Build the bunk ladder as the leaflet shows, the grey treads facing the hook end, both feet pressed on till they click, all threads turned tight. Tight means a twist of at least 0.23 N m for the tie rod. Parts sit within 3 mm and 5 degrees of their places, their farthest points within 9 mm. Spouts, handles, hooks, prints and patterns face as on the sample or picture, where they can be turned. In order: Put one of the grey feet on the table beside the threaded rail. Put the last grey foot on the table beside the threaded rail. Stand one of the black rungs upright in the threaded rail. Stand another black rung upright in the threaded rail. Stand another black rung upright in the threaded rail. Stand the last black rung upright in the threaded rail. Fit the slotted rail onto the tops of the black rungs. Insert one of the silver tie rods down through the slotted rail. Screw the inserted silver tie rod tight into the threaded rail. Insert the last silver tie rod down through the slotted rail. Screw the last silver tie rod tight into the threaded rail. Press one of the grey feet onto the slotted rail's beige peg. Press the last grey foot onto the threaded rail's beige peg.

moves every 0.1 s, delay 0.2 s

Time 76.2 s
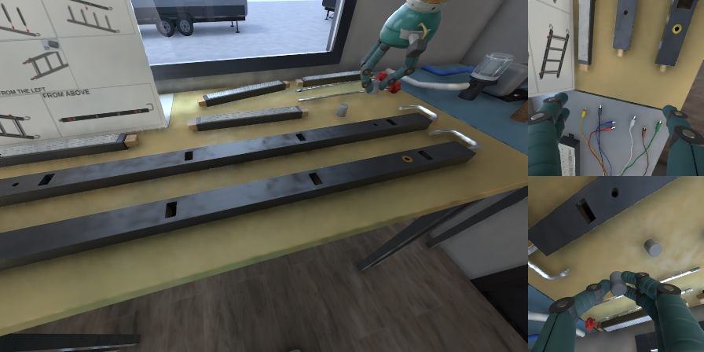C549 R563542367505596528401501514013t500485645i512515646m488516646e604497291 L365523274488598517535520408126t500575645i512426647m488426647e369450191 E485548

R450490512500497500500m500490497
R449492505500497500500
R448494498500497500500
R449495491501497500500
R450496485501497501500
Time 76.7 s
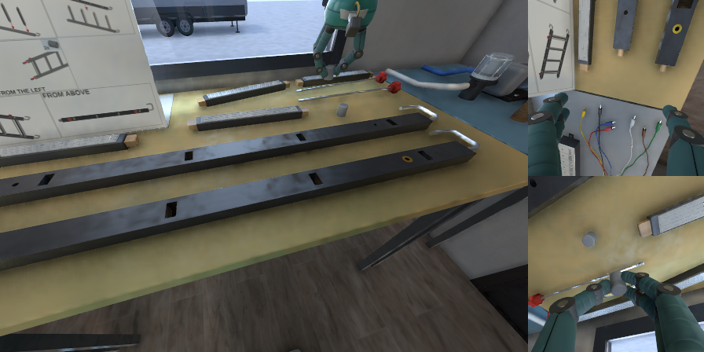C549 R535537371503596528400501508013t500485645i512515646m488516647e584495301 L365523274488598517535520408126t500575645i512426647m488426647e369450191 E485548

R450498480500498501500
R452500478499498500500
R453500476500497500500
R453500476500497501500
R453500475500498500500
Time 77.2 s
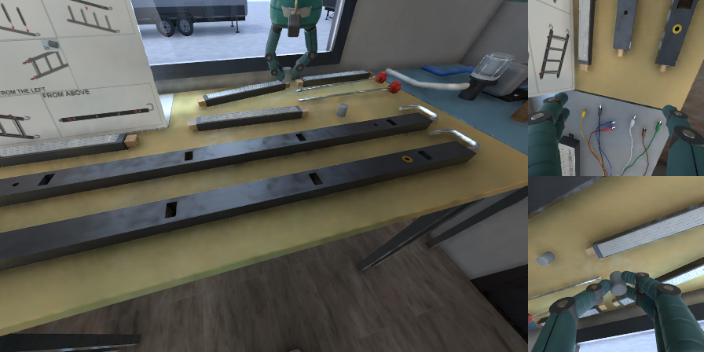C549 R509536361502596529400501503013t500485645i512515646m488516647e568497303 L365523274488598517535520408126t500575645i512426647m488426647e369450191 E485548

R453500476500498500500
R453500476499497500500
R453500475499497500500
R453500475
R453501474500498501500
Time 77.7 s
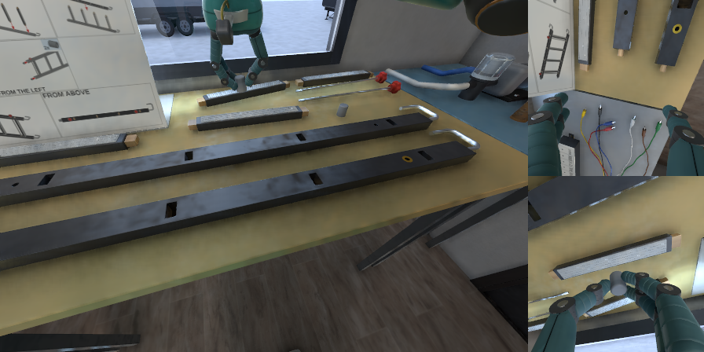C549 R483536347500596529400501498013t500485645i512515646m488516647e550498301 L364523274488598517535520408126t500575645i512426647m488426647e369450191 E485548

R454501472500497501500
R457502470500497500500
R460503467500497500500
R462504463500497500500
R466504460
